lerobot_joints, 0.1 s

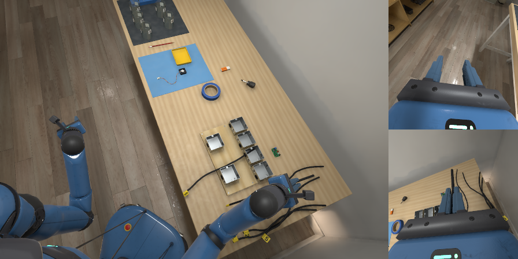R joints 15 33 127 -16 -105 -161, 594 -415 329, 69 -46 -56, -64 -75 -18, 7. L joints 29 -5 141 -29 -87 -156, 378 506 161, 35 74 -57, 91 -42 0, 48. Torso joints 586. Base. Camera 278 -146 1048, 38 17 -91, 51 -86 6
{"right_j1.pos": 15.2, "right_j2.pos": 33.5, "right_j3.pos": 126.8, "right_j4.pos": -15.9, "right_j5.pos": -105.2, "right_j6.pos": -161.3, "right_grip.pos": 7, "left_j1.pos": 29.4, "left_j2.pos": -4.8, "left_j3.pos": 141.1, "left_j4.pos": -28.6, "left_j5.pos": -87.2, "left_j6.pos": -156.1, "left_grip.pos": 51, "t1.pos": 585.9, "forward.pos": 0.0, "left.pos": 0.0, "turn_left.pos": 0.0}

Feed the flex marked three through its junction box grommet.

{"right_j1.pos": 14.9, "right_j2.pos": 33.5, "right_j3.pos": 127.0, "right_j4.pos": -16.1, "right_j5.pos": -105.5, "right_j6.pos": -161.2, "right_grip.pos": 0, "left_j1.pos": 29.5, "left_j2.pos": -4.9, "left_j3.pos": 141.1, "left_j4.pos": -28.6, "left_j5.pos": -87.2, "left_j6.pos": -156.1, "left_grip.pos": 51, "t1.pos": 586.0, "forward.pos": 0.1, "left.pos": 0.2, "turn_left.pos": 0.0}
